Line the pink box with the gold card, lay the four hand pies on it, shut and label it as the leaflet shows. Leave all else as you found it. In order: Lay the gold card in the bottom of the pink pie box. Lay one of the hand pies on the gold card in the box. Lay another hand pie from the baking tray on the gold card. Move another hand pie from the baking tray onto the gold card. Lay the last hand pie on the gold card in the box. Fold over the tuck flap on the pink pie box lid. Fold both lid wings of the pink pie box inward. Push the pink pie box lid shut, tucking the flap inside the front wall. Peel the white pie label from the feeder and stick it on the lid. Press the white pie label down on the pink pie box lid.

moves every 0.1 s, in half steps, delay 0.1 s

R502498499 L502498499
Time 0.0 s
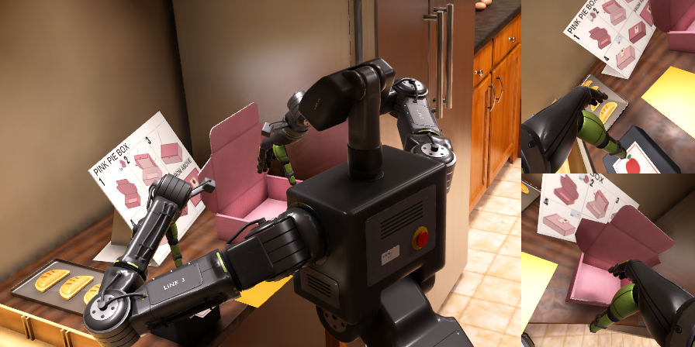C525 R493696677500600500436500577096t515488623i521606624m504606625r487607622l472604602e577659691 L427711614500600501564501423096t515512623i521394624m504394625r487393622l472396602e416694529

hold
Li501500500r500511501l500502501
Li502500500m501500500r500542494l502524507
Li502500500m502500500r502564467l506554496
Lr503552448l507561468
Lr502524453l504538454
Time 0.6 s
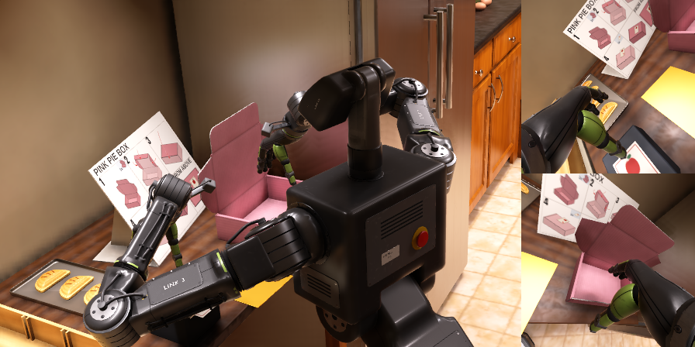C525 R493696677500600500436500577096t515488623i521606624m504606625r487607622l472604602e577659691 L427711614500600501564500423096t515512623i523395624m505394625r488436614l474422609e416694529

Li501500500l502512463
Ll500501486
Lr500500498l501500498
R502494501 L502492501r500499499l501500498
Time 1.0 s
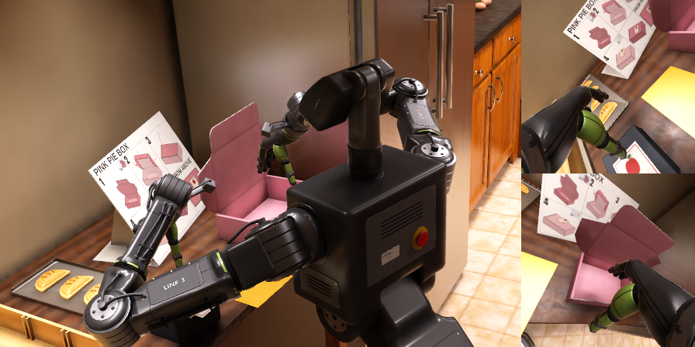C525 R493696677500600500436500577096t515488623i521606624m504606625r487607622l472604602e577659691 L427711614500600501564500423096t515512623i524395624m506394625r490460567l478461563e416694529

R502482501e500484500 L502480501l500499497e500484500
R502464499e500466500 L502464499e501466498
R502450499e500454500 L501450498e500454500
R502444499e498452499 L502444499e499454504
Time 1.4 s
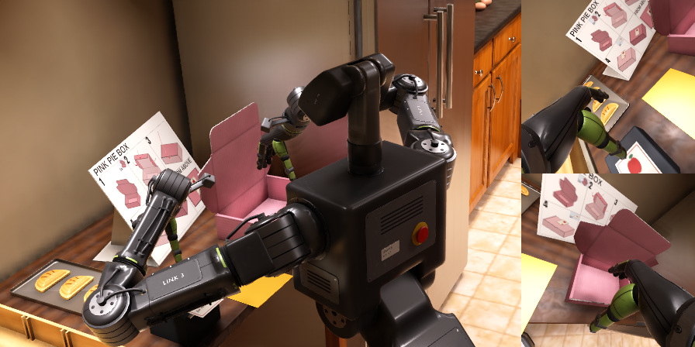C525 R493692677500600500436500577096t515488623i521606624m504606625r487607622l472604602e577655691 L427707614500600501564501423096t515512623i524395624m506394625r490460566l478461560e416690530

R502446499e498452499 L502446501e499452504
R502450499e500452500 L502450501l501500500e499452502
R502454499e500454500 L501454498e500454500
R502456499e500456500 L501456498e501458498
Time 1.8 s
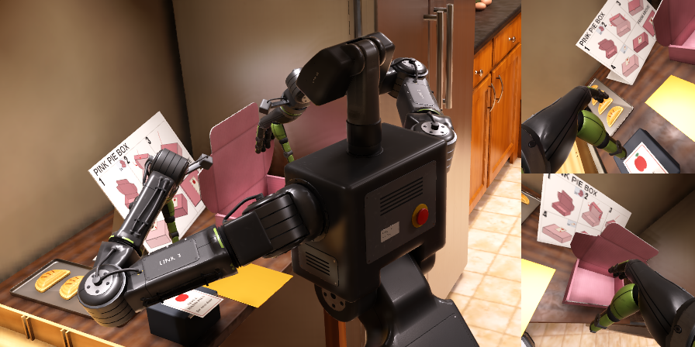C525 R493681677500600500436500577096t515488623i521606624m504606625r487607622l472604602e577645691 L427696614500600501564500423096t515512623i524395624m506394625r490460566l478461560e416680530

R502460499e500460500 L502460499e501458498
R502470499e499466502 L502468499e501462496
R502484499e499482502 L502482499e501480496
Re500494500
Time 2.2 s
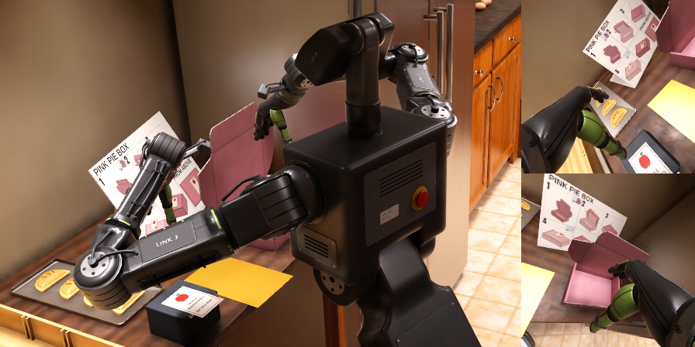C525 R493674677500600500436500577096t515488623i521606624m504606625r487607622l472604602e577636691 L427688614500600501564500423096t515512623i524395624m506394625r490460566l479461560e416671530

hold
hold
hold
hold
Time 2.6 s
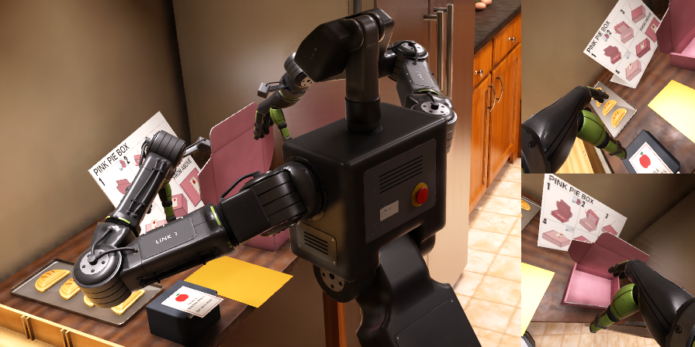C525 R493673677500600500436500577096t515488623i521606624m504606625r487607622l472604602e577635691 L427687614500600501564500423096t515512623i524395624m506394625r490460566l479461560e416671529

B499495501
B498485503
B496473505
B494462507
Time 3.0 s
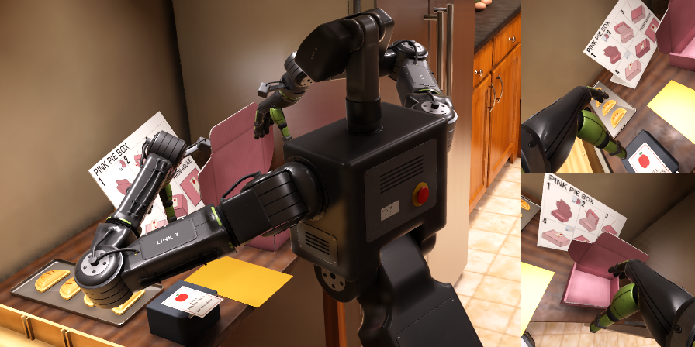C525 R494673677501600501436500577096t515488623i521606624m504606625r487607622l472604602e579635693 L428687614501600501565500424096t515512623i524395624m506394625r490460566l479461560e418671530

B493453508
B492447510
B491442511
B491439511
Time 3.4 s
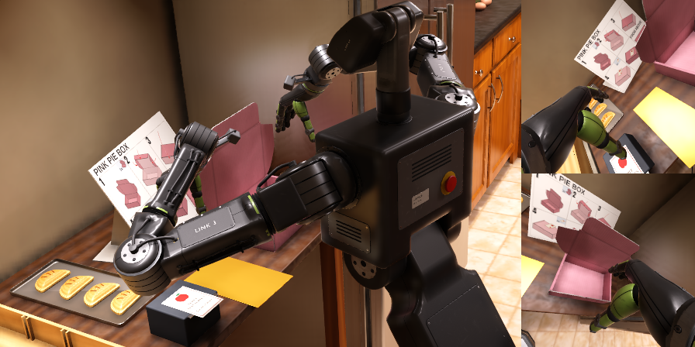C525 R507673686500600500434500575096t515488623i521606624m504606625r487607622l472604602e593635704 L442687621500600501566501425096t515512623i524395624m506394625r490460566l479461560e435671538

R499498498 B491438511
B491441511
B492446510
B493452509
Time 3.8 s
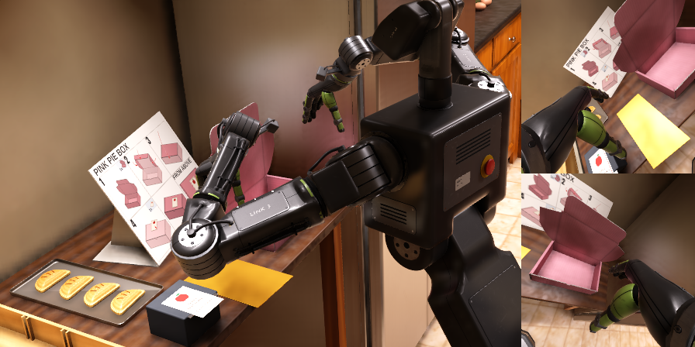C525 R525673698500600500432500573096t515488623i521606624m504606625r487607622l472604602e610635719 L463687631500600501568500427096t515512623i524395624m506394625r490460566l479461560e459671548

B494461507
B496471505
B498482503
hold
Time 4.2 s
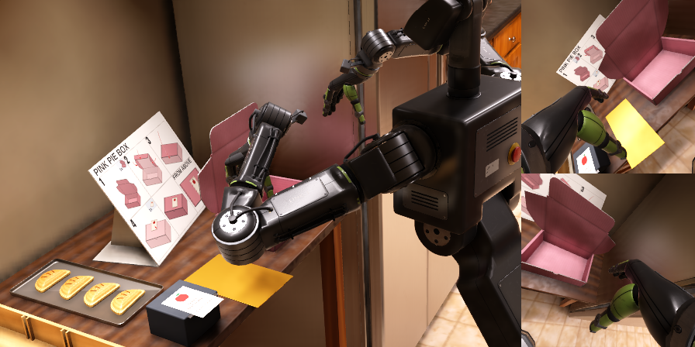C525 R540673709500600500430500571096t515488623i521606624m504606625r487607622l472604602e621635730 L479687641500600501570501429096t515512623i524395624m506394625r490460566l479461560e475671555

hold
hold
hold
hold
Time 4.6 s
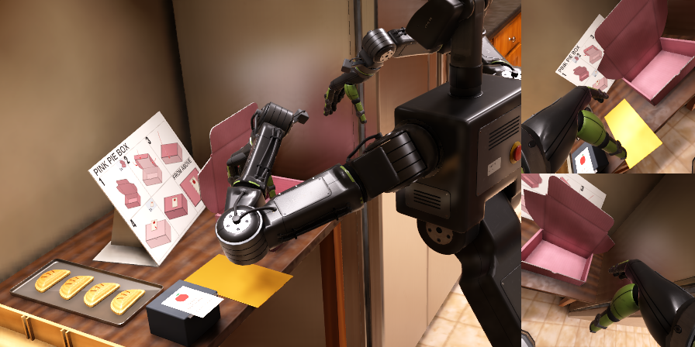C525 R540673709500600500430500571096t515488623i521606624m504606625r487607622l472604602e622635731 L479687641500600501571500429096t515512623i524395624m506394625r490460566l479461560e476671556

hold
hold
hold
hold
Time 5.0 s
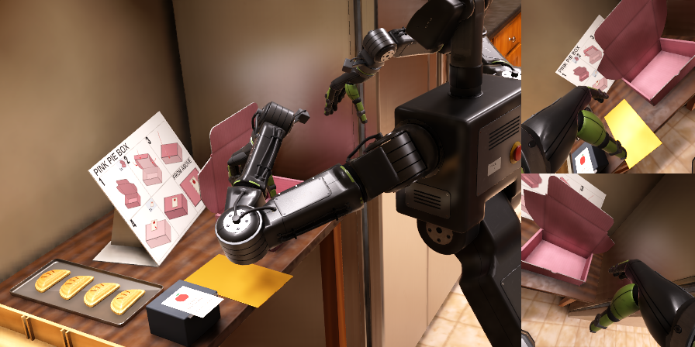C525 R541673710500600500430500571096t515488623i521606624m504606625r487607622l472604602e623635731 L480687641500600501570500429096t515512623i524395624m506394625r490460566l479461560e476671556

L494508509501496502500t500494501i500509501m500507500
L486520521502492507500t500488501i500515501m500512500
L474538535503488511500t500487501i500514501m500512500
L467556541506482516500t500487500i500511500m500512500
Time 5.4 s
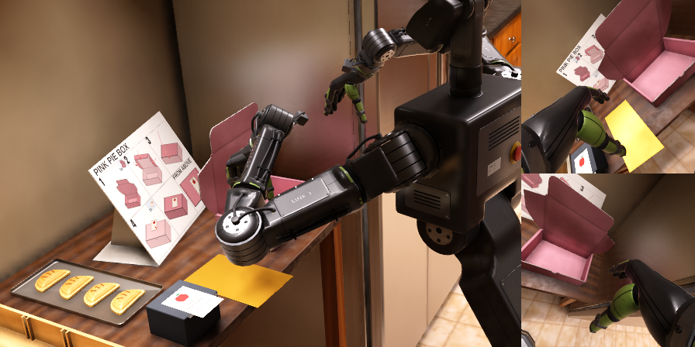C525 R541673709500600500430500571096t515488623i521606624m504606625r487607622l472604602e623635731 L478689643498600502572503431089t515506624i524404626m506400625r490460566l479461560e476672558

L470582527512478526500t500488500i500511500m500512500
L480602505516476535500t500487500i500511500m500512500
L501606473521480540500t500487500i500511500m500512500
L520602445524486543500t500489500i500505500m500512500
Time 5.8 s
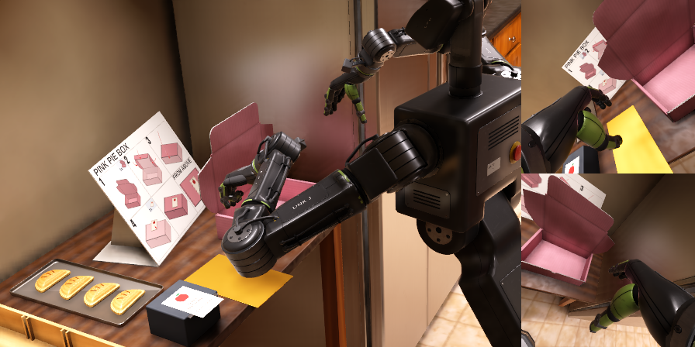C525 R541673710500600500430500571096t515488623i521606624m504606625r487607622l472604602e623635731 L471706650480598507580520444059t515491624i524418626m506415625r490460566l479461560e480682559

L538592423524492543500t500492500i500506500m500505500e550530418
L551576414524496541500t500498500m500505500e547516421
L563558409525502540500t500502500i500501500m500501500
L571540409525508538500t500494499i499504499m500506499r500500499l500500499
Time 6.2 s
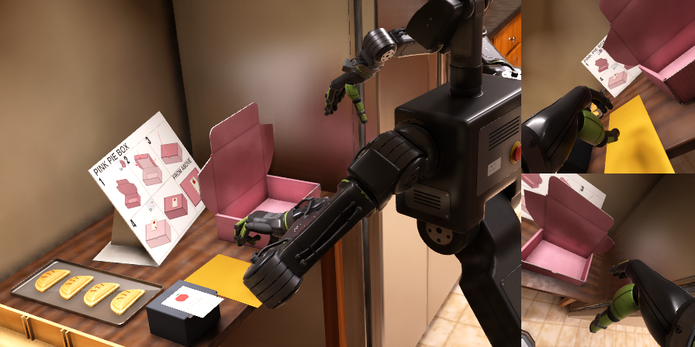C525 R541673709500600500430500571096t515488623i521606624m504606625r487607622l472604602e623635731 L476725636452585521573553456039t515480624i524426626m506425625r490460566l479461560e490689543

L574516422525512531500t500498500i500501500m500501500
L567496439523514524500t500493499i500505499m500503499
L552486458516512517500t500501500i500499500m500498500
L533484476510508511500i500499500r500500501
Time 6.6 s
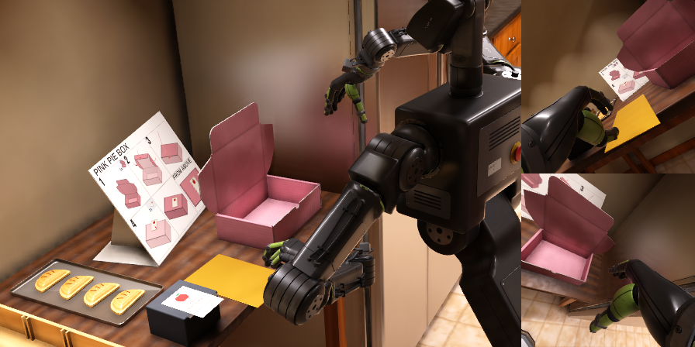C525 R541673709500600500430500571096t515488623i521606624m504606625r487607622l472604602e623635731 L491730620437567540555575463033t515477624i524429625m506429625r490460566l479461559e498688530

L515490489505504505500
hold
L500498500
hold
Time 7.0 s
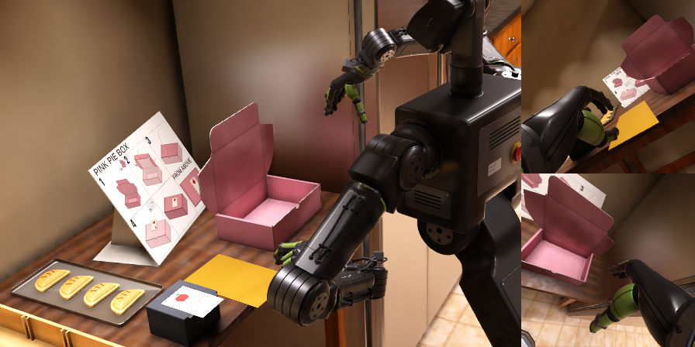C525 R541673709500600500430500571096t515488623i521606624m504606625r487607622l472604602e623635731 L495728617436562545550579464035t515478624i524428625m506427625r490460566l479461559e499687528

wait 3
L502496499
hold
hold
L502498501
hold
L502506501503500503500
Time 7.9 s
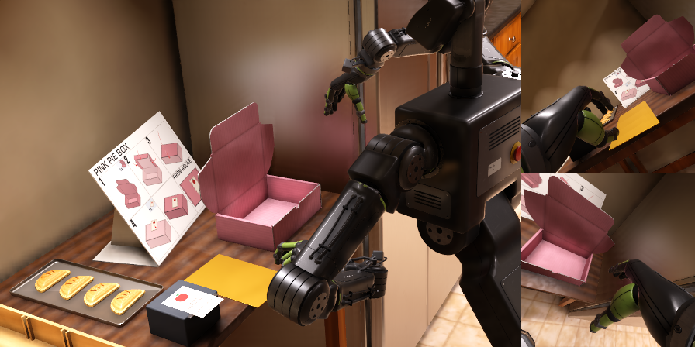C525 R541673709500600500430500571096t515488623i521606624m504606625r487607622l472604602e623635731 L495727617435562545550579464035t515478624i524428625m506427625r490460566l479461559e499687528

L500520500508500510500e505520512
L500536500514500518500e512536518
L500550500518500525500e523552524
L499556502520500528500
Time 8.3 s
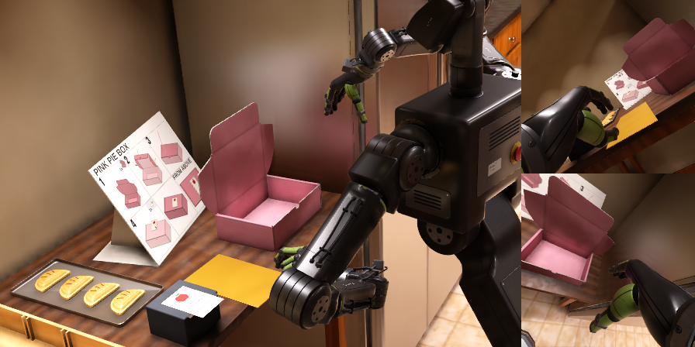C525 R541673709500600500430500571096t515488623i521606624m504606625r487607622l472604602e623635731 L495731617431554548545584469035t515478624i524428625m506427625r490460566l479461559e501691530

L494554507518500527500
L484544512513500522500
L472530520507500512500
L467516523
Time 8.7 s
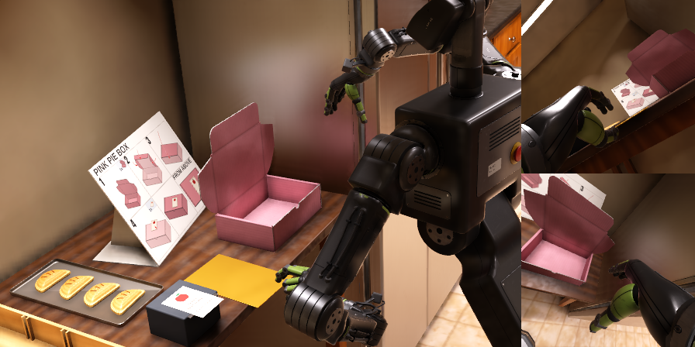C525 R541673709500600500430500571096t515488623i521606624m504606625r487607622l472604602e623635731 L493742619423533554527594481035t515478624i524428625m506427625r490460566l479461559e506702536

L470508521
L480504513500500500500
L493502504
L500498500
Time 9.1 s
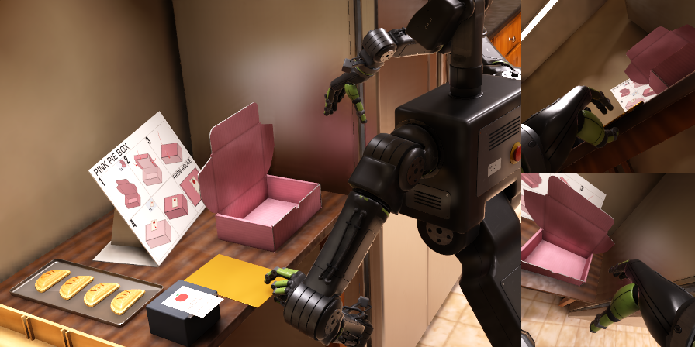C525 R541673710500600500430500571096t515488623i521606624m504606625r487607622l472604602e623635731 L486745623422531555525595482035t515478624i524428625m506427625r490460566l479461559e506704540

hold
hold
Lt500496500i500505500m500504500
hold
Li500505500m500504500
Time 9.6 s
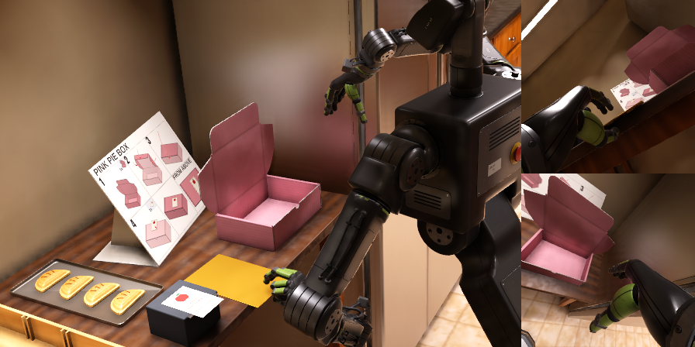C525 R541673709500600500430500571096t515488623i521606624m504606625r487607622l472604602e623635731 L486745624422531555525595482034t515477624i524429625m506428625r490460566l479461559e506704540

Lt500497500i500505500m500504500
Lt500497500i500505500m500504500
Li500505500m500504500
Lt500497500i500505500m500504500
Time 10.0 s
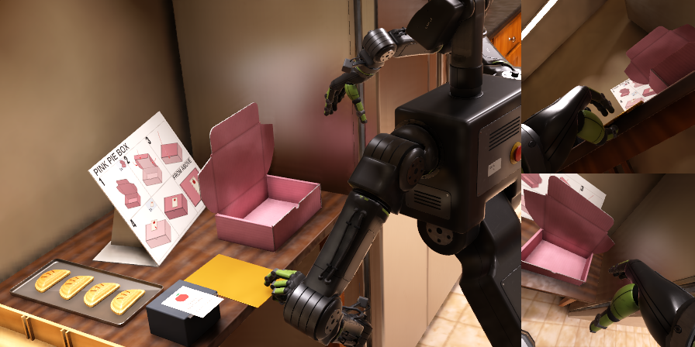C525 R541673709500600500430500571096t515488623i521606624m504606625r487607622l472604602e623635731 L486745624422531555525595482023t515473624i524436625m506434625r490460566l479461559e506704540

Lt500497500i500505500m500504500
Lt500497500i500505500m500504500
Lt500497500i500505500m501504500
Lt500497500i500505500m501504500
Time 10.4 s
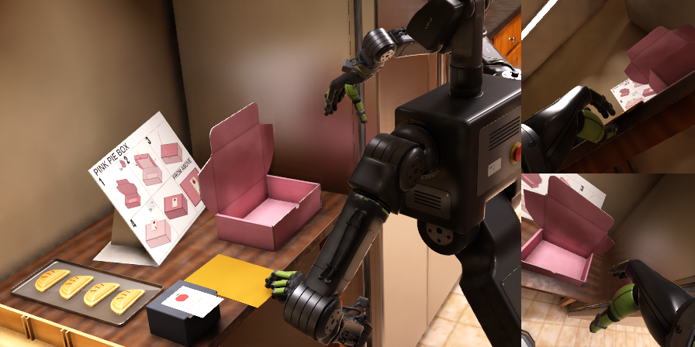C525 R541673709500600500430500571096t515488623i521606624m504606625r487607622l472604602e623635731 L486745624422531555525595482015t515470624i524442625m506439625r490460566l479461559e506704540

Lt500496500i500505500m500504500
Li500505499m500504500
Lt499496500i500504499m500505500
Lt499496500i500502500m500504500
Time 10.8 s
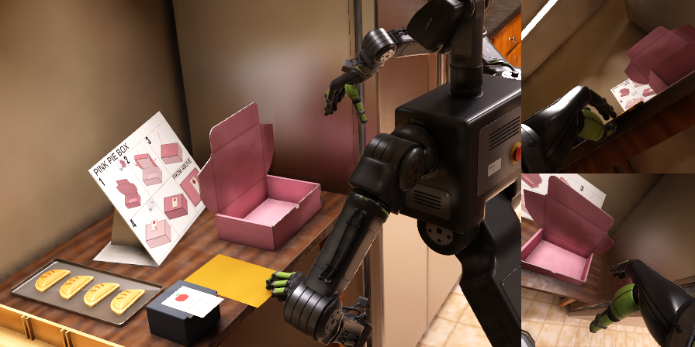C525 R541673709500600500430500571096t515488623i521606624m504606625r487607622l472604602e623635731 L486745624422531555525595482005t516466624i524448625m506443625r490460566l479461559e506704540

Lt500501500i500499500m500505500
Lt501495498i499503499m500501499r500500499
Lt502485494i497508496m499505496r500500497l500500498
Lt503474490i497512495m499509494l501500497
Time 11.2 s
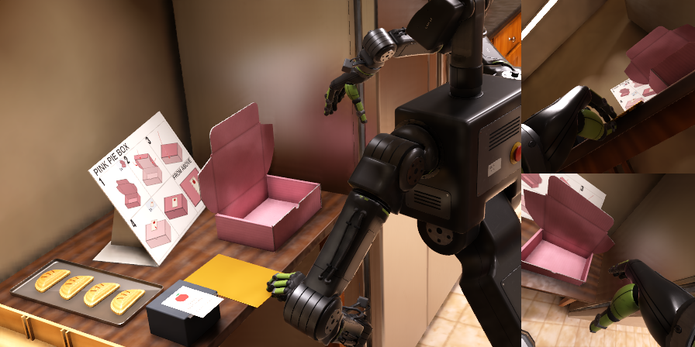C525 R541673709500600500430500571096t515488623i521606624m504606625r487607622l472604602e623635731 L486745624422531555525595482002t515465624i524449625m507448625r490460566l479461559e506704540

Lt503474489i496513494r500500497
Lr500500497l501499497
Lt502476489i496514494m499510495r500500497
Lr500500497l500500498
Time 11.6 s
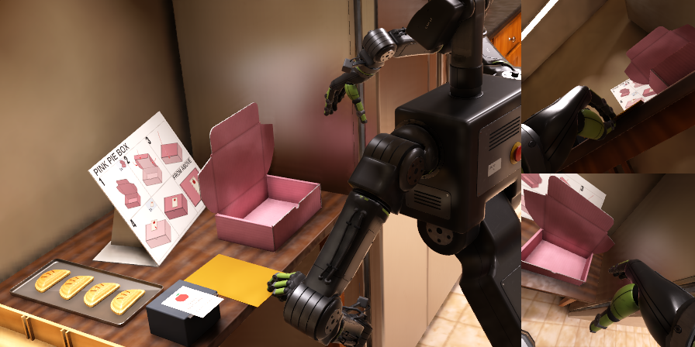C525 R541673709500600500430500571096t515488623i521606624m504606625r487607622l472604602e623635731 L486745624422531555525595482000t515462623i521449625m507449624r490460562l479461556e506704540

Lr500500497l500500498
hold
Lt503475489r500499497l500499498
hold
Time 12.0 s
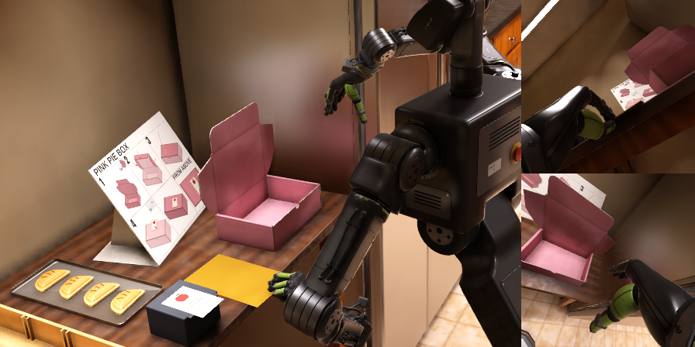C525 R541673709500600500430500571096t515488623i521606624m504606625r487607622l472604602e623635731 L486745624422531555525595482000t515462624i521450625m508449624r490460559l479460553e506704540

hold
Lm497510494r500499499l500499499
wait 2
Lr499499499
L502490501502500501500
L502474501503500503500
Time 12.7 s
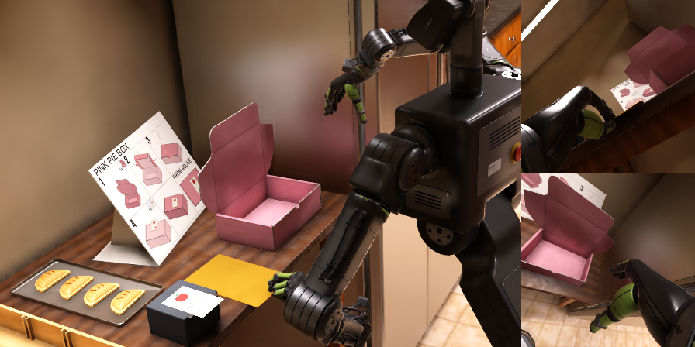C525 R541673709500600500430500571096t515488623i521606624m504606625r487607622l472604602e623635731 L486745624422531555525595482000t515462624i521450625m508449624r490458556l478458551e506704540

L500452500504500507500
L496430501506498510500
L490412506507500512500
L484402512509500513500e469464492
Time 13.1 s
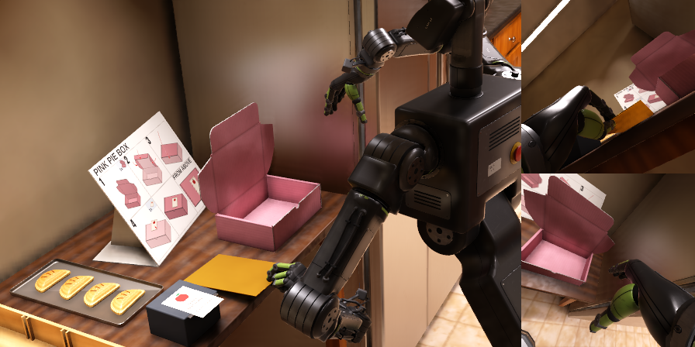C525 R541673709500600500430500571096t515488623i521606624m504606625r487607622l472604602e623635731 L486735624421525555521597486000t515462623i521450625m508450623r489458556l478458551e504701538

L481404516509500513500
L482410514509500513500t503477490m497511494r500499500
L485426511508500510500
L490446508506500508500m496512493
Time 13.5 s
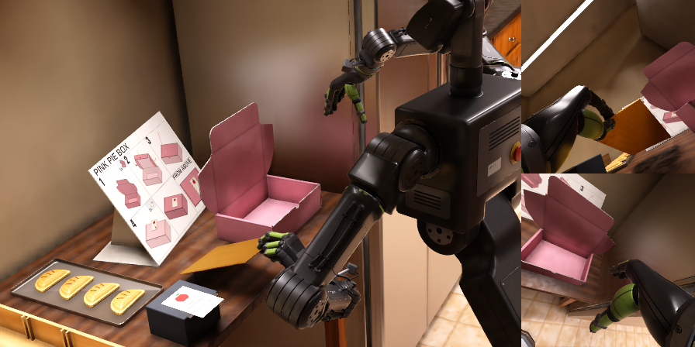C525 R541673709500600500430500571096t515488623i521606624m504606625r487607622l472604602e623635731 L482715627419515556513599491000t515461623i521450625m508449624r490458556l478458551e498694536

L497468505
L499484502
L500496500501500502500
hold
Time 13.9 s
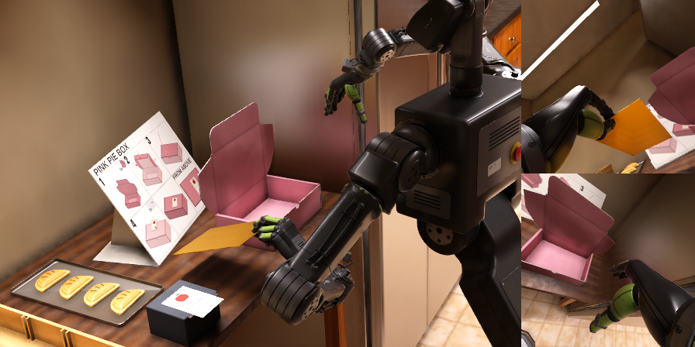C525 R541673709500600500430500571096t515488623i521606624m504606625r487607622l472604602e623635731 L480707628418511557509599494000t515461623i521450625m509449624r490457556l478458551e496692536

L502498499m496513492
L495492503496500499500
L481484510488500497500
L460470521479500494500
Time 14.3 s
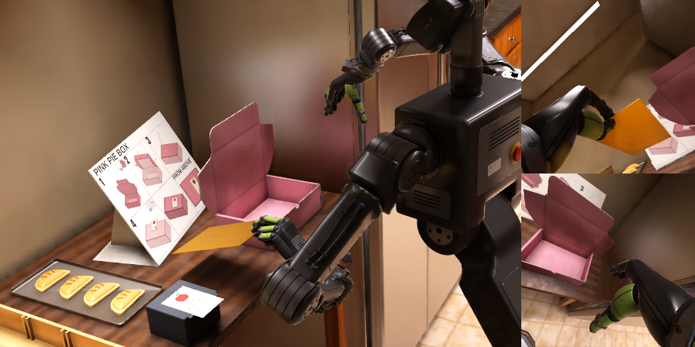C525 R541673709500600500430500571096t515488623i521606624m504606625r487607622l472604602e623635731 L479707628418511557509599493000t514461623i521450625m508449624r490457556l478458551e496691536

L438456531467502491500
L425442541458504487500
L424432544452506486500
L433426545453508484500
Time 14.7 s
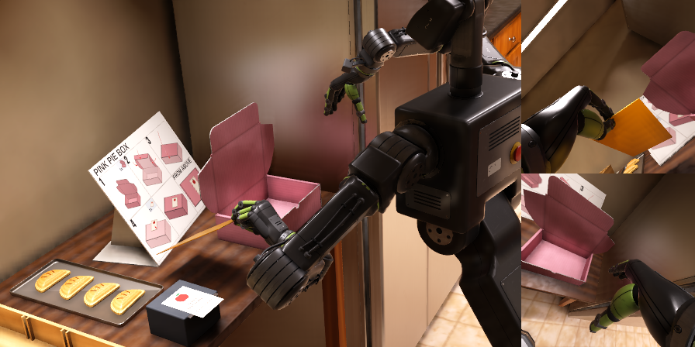C525 R541673709500600500430500571096t515488623i521606624m504606625r487607622l472604602e623635731 L467700634420529553515594471000t514461623i521450625m508449624r490457556l478458551e490679533

L446426540455512482500
L457428537461516482500
L471432532468516481500
L481436526473516483500
